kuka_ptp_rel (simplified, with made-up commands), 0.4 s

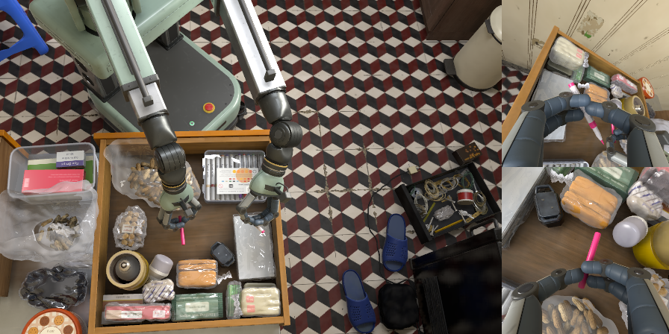R joints 23 76 51 -9 -51 86, 552 -419 71, 34 -28 -90, -30 -94 17, 0, tips 0 -11 129, 12 3 129, -12 9 131. L joints -27 84 246 43 -49 71, 706 -314 183, 28 -73 -62, -55 -66 52, 0, tips 0 8 129, 12 -2 129, -12 -8 131. Torso joints 499. Camera 813 -567 1268, -18 31 -93, 75 66 8

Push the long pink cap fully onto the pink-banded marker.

R: PTP_REL {A1 5.99, A2 4.03, A3 -3.7, A4 20.72, A5 -7.64, A6 -19.63}
